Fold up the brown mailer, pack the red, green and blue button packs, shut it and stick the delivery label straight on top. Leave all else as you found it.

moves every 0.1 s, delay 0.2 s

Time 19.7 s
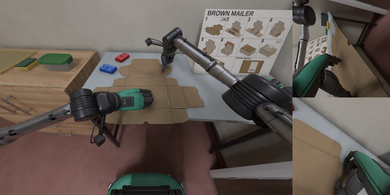C550 R525590383498600491517509598031t516516607i516580608m506544574r490540566l478539560e568549291 L488585315501573569400502499096t516513623i522394624m504393625r488392621l472395602e387563254 E500534

Ri500497499
Lt503494501
Li514504501
hold
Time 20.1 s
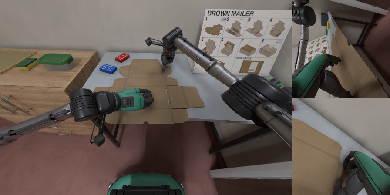C550 R525590383499600491517509598031t516516607i516579608m506544574r490540566l478539560e567548291 L488585315501573568400502499096t516513623i522393624m504393625r488392621l472395602e387563253 E500534

R500501499500499500500
R500500498 Li514505502
R500496498i500497500 Lt503497501
R500492498
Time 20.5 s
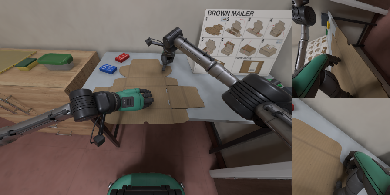C550 R525590383499600491516509598031t516516607i516579608m506544574r490540566l478539560e568548291 L488585315501573568400502499096t516511623i522393624m504393625r488392621l472395602e387563253 E500534

R499485496i500495499 Lt503498502i513506502
R499479494i501494499 Lt503498501
R498473492i501492498 Lt503498501
R497468488i501491498
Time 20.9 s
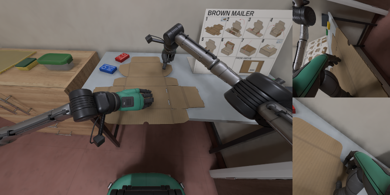C550 R525585381499600491516509598032t516516607i515582609m506544574r490540566l478539560e569548290 L488585314502573568400503500096t515511623i522393624m504393625r488392621l472395602e386563253 E500534

R496464483i501489497 Lt503498501
R494461478i502487497 Lt503498501
R493462473i502485497
R493468474i502484497e510490499
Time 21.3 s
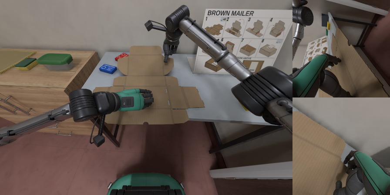C550 R525571376499600492517508598034t516516607i515585608m506544574r490540566l478539560e571544291 L488585314502573568400503500096t515512623i522394624m504393625r488392621l472395602e386563253 E500534

R497495498i502487497e500494501 Lt502498501
R504521527i499502501 Li512504501
R506539538i499507502 Lt502499500
R506544534i499508502
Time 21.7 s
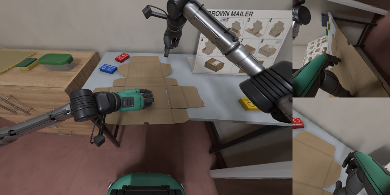C550 R523563372499600492516508598026t516516607i517569605m506544574r490540566l478539560e574541291 L488585315502573568400502500096t516512623i522394624m504393625r488392621l472395602e387563254 E500534

R504548523 Lt501499500
R502547513 Li511504501
R501531506 Lt501499500
R501512503
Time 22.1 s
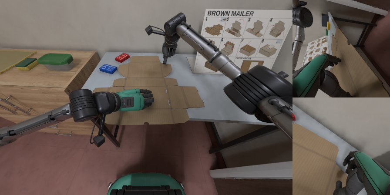C550 R525581383499600490516510598030t516516607i516577607m506544574r490540566l478539560e567544292 L488585314502573568400503500096t516512623i522394624m504393625r488392621l472395602e387563253 E500534

hold
hold
R500502501
Lt501498501
R500502502 Lt501497501
